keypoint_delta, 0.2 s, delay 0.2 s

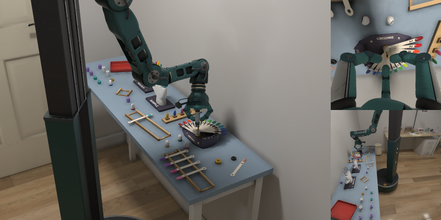R 131 1008 1616, 2 99 10, 9 -10 99, 20, tips 0 -18 137, 16 9 136, -16 9 137. Base. Camera 1870, 0 50 86, 100 1 0

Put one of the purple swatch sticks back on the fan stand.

R463505467532496542578482504t500500500i499500500m501500500 B500500500
